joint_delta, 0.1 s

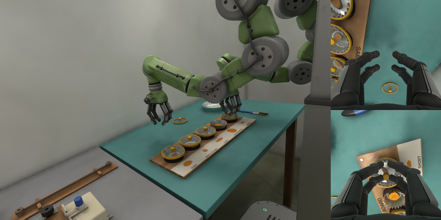R joints -29 -43 55 98 117 148 -20, 301 -91 58, 0 -7 -100, -98 22 -1, 7, tips 18 -11 146, 18 11 147, -18 14 146, -18 -13 146. L joints 9 -20 67 67 120 148 -51, 458 254 103, 1 0 -100, 95 30 1, 28, tips 19 22 147, 18 -22 146, -18 -22 146, -18 22 146. Torso joints 709. Base. Camera -206 751 413, 74 -60 -30, -66 -74 -15

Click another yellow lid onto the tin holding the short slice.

R495511483488503490512499t500500500i500500500m500470487r500528487 L500503502495498503498499t500500500i500500500m500499500r500501500 T498 B500500500
